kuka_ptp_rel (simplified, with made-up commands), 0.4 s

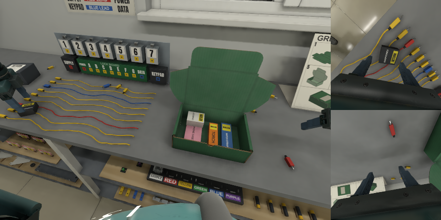R joints 120 72 -123 117 -107 60 -132, 493 -335 119, 52 1 -86, -3 100 0, 70. L joints 93 76 -100 48 95 -79 -83, 417 693 59, 9 5 -99, 82 56 10, 75. Torso joints 255. Base. Head 15 43. Camera 110 21 449, 71 19 -68, 26 -97 0

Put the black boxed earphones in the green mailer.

L: PTP_REL {A1 -0.45, A2 -0.62, A3 -0.09, A4 -1.19, A5 0.17, A6 0.23, A7 -0.74}
